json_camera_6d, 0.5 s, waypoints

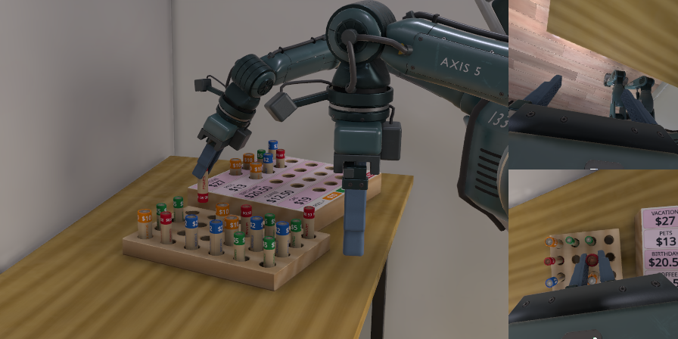R -96 -1 1578, -45 79 42, 38 -26 89, 18. L 110 59 927, 0 96 28, 13 -28 95, 110. Base. Camera 583, 0 -96 -28
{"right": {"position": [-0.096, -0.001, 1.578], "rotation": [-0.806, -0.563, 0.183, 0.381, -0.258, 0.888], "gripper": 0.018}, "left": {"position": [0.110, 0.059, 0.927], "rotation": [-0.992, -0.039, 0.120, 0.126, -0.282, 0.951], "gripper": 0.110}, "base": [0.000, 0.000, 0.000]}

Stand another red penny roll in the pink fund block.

{"right": {"position": [-0.046, -0.068, 1.667], "rotation": [-0.779, -0.579, 0.239, 0.452, -0.255, 0.855], "gripper": 0.000}, "left": {"position": [0.110, 0.059, 0.927], "rotation": [-0.992, -0.040, 0.120, 0.127, -0.281, 0.951], "gripper": 0.110}, "base": [0.000, 0.000, 0.000]}
